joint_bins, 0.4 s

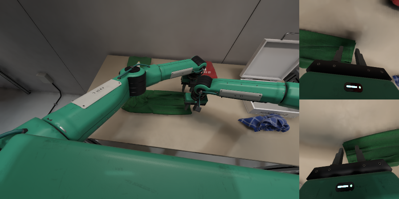R joints 81 42 -106 109 -105 71 -113, 517 -184 865, 0 1 -100, -6 100 1, 38. L joints 72 -16 -89 37 -105 80 58, 660 -170 865, 0 0 -100, 6 -100 0, 39. Torso joints 696. Base. Head 8 55. Camera 128 8 1476, 56 8 -82, 14 -99 0

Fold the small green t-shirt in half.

119 124 125 118 119 121 127 89 120 121 124 110 125 118 122 91 128 128 128 128 128 128
